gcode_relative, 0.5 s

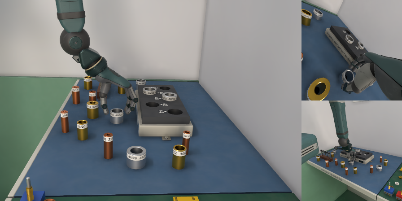R 564 -75 39, 0 0 -100, 98 -17 0, 48, tips 15 16 125, 24 78 125, 7 78 125. Camera 284 -807 356, 45 83 -34, 89 -46 5

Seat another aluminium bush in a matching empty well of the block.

G91 G1 X0.4 Y-0.1 Z-1.1 A0.0 B0.0 C0.0 S37.4
M100 (thumb) 0.0 5.2 0.0
M100 (index) -0.1 -5.1 0.0
M100 (middle) 0.0 -5.1 0.0
